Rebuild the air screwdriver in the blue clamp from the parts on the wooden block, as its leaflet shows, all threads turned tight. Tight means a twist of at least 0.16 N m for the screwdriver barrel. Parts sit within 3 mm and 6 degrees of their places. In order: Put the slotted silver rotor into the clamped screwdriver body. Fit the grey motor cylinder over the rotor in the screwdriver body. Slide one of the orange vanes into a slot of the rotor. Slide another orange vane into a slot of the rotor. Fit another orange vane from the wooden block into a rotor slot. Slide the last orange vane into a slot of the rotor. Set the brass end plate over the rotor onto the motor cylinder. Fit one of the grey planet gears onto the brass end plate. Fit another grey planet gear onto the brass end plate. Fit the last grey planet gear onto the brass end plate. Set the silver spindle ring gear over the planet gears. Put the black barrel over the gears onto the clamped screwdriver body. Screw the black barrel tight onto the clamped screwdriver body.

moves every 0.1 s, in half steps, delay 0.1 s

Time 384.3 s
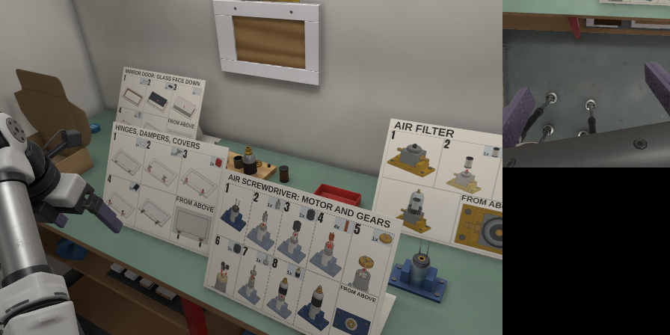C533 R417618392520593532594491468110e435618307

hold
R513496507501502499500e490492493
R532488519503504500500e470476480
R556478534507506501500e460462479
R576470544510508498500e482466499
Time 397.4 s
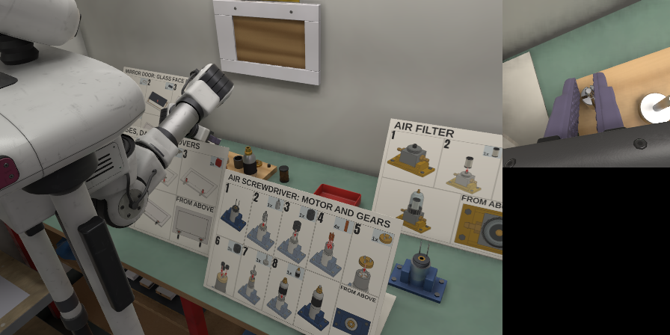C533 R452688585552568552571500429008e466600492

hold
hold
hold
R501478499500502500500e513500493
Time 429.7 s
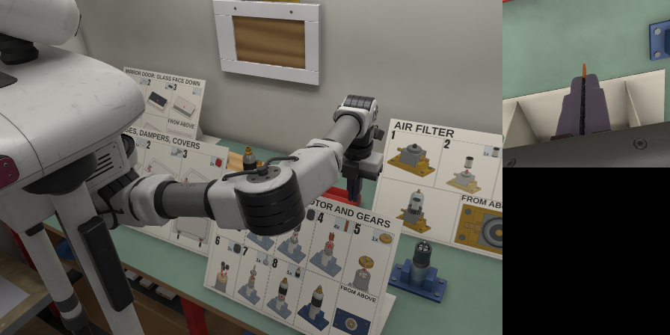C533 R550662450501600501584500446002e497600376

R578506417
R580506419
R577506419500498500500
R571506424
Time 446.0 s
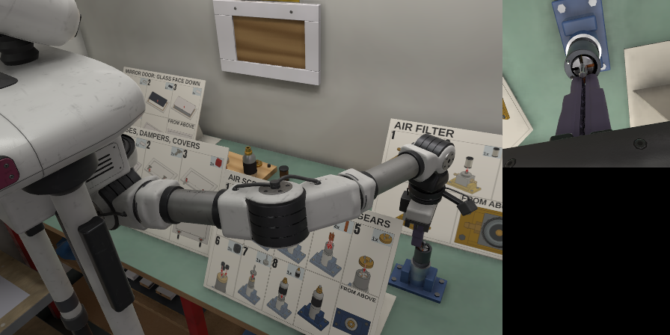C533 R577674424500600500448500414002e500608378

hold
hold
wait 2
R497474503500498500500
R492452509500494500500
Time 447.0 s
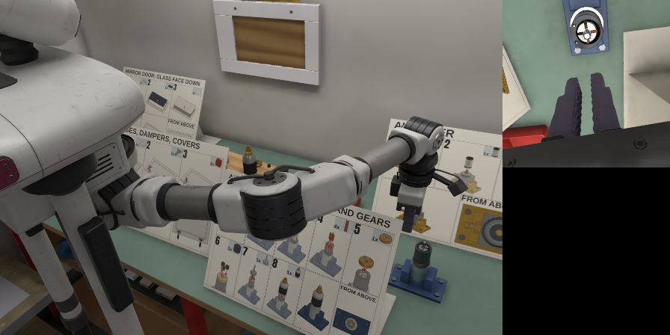C533 R571666431500600500457500410012e498603377

R422500583500476500500
R423500581500476500500
R424498583501476501500
R423498584500474503500
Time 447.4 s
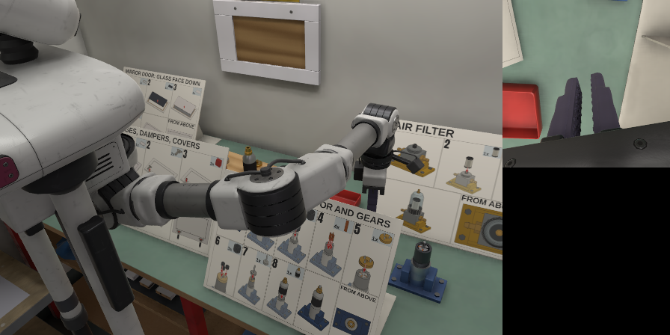C533 R555665448501600500473500404012e498601378

R423498584500474503500
R422498583500476500500
R423498581500476500500
R423498581500476500500
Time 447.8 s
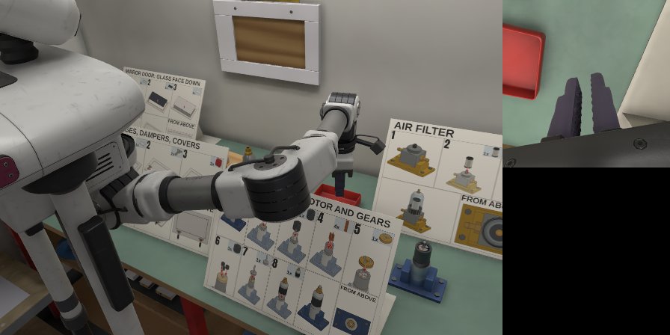C533 R539665465500600500491500400012e500599384

R424498583501476501500
R423498584501476501500
R423498584501474501500
R424498583500476500500
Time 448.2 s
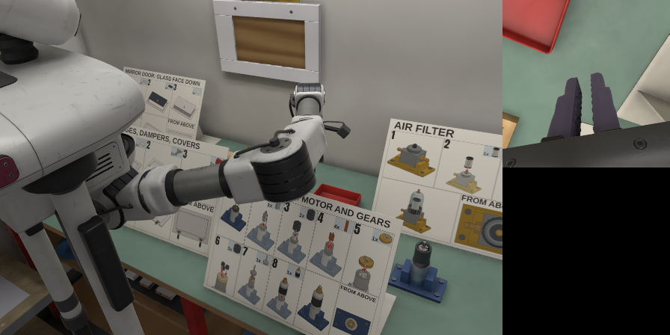C533 R523664483500600500509500400012e504597395

R424500583500476500500
R424500583500476500500
R424498583500474500500e508506582
R424498583500476500500e505510585
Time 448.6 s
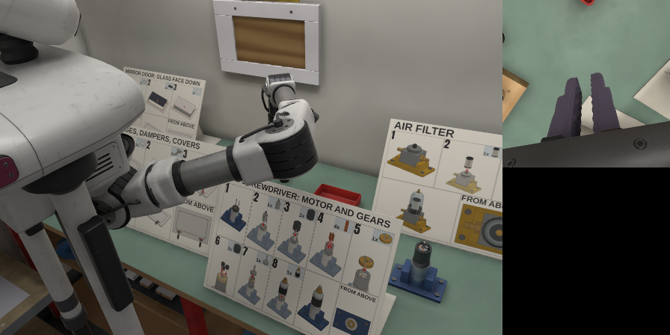C533 R507664500500600500526500404012e506597410

R424498583501476501500
R424500583501476501500
R424500583500476500500
R424502583500476500500
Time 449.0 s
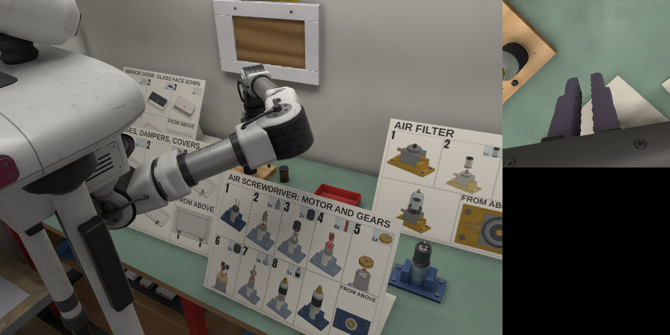C533 R491664518500600500543500410012e506598429

R423502584500474500500
R424506583500474500500
R426514581503476500500
R427528577503476500500
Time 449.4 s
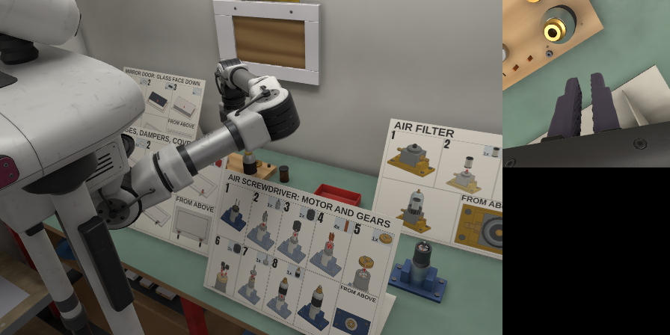C533 R475664535500600499559499419012e501599450

R437554567500476500500
R449578557500476500500
R457590548501476501500
R462588544503476500500
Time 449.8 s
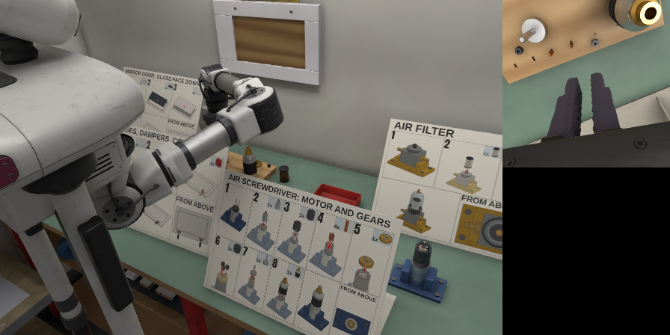C533 R461675549500600499572499431012e494606466

R468572533503480500500
R477552525501486499500
R488528513
R496510504500498500500
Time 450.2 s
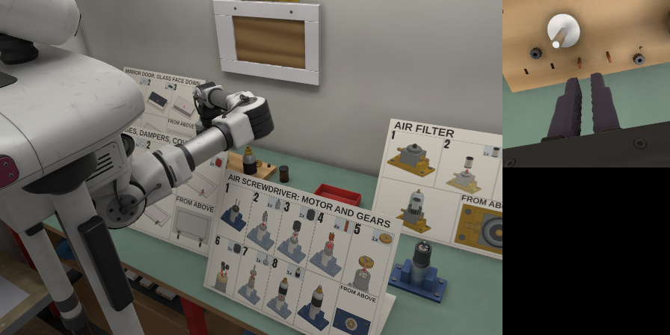C533 R454690557500600500581500442012e489615475

hold
hold
R500512500501502501500
R501522501503504500500
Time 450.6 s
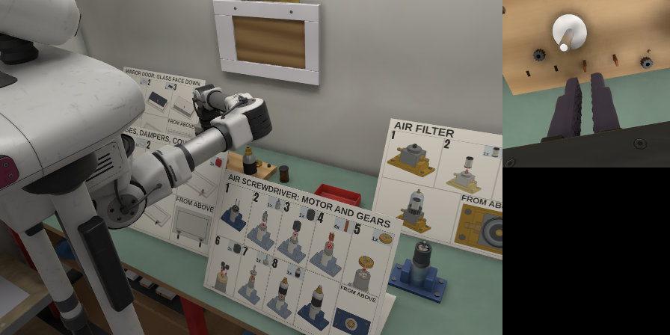C533 R454691557500600500582499442012e489616476

R500526500501504499500
R500522500500504500500
R500516500
R501510499
